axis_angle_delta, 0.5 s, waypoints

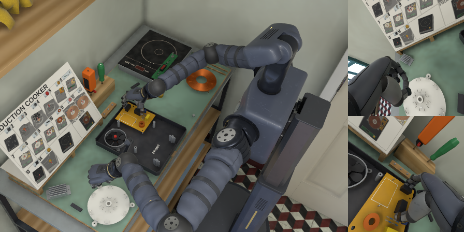R 572 13 885, 0 0 -100, 100 1 0, 70, tips 15 4 124, 23 88 125, 7 88 125, -11 43 56, -22 42 51. L 453 420 964, -1 0 -100, -95 -32 1, 0, tips 18 -39 106, 19 -51 107, 7 -44 68, -10 -41 61, -22 -41 55. Base. Camera -16 934 2253, 24 -57 -79, -87 -48 8

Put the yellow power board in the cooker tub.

right position: -0.1 -0.1 -1.2; rotation: 0.91 0.20 -0.36 1.4; gripper: 5.5; thumb: 0.1 3.0 -0.3; index: -0.1 -1.5 -0.1; middle: 0.0 -1.5 -0.2; ring: 0.0 0.0 0.0; little: 0.1 0.0 0.1
left position: 0.0 0.0 0.0; gripper: 0.0; thumb: 0.0 -0.1 -0.1; index: 0.1 0.2 -0.1; middle: 0.0 0.0 0.0; ring: 0.0 0.0 0.0; little: 0.1 0.0 0.0
base: 0.0 0.0 0.0
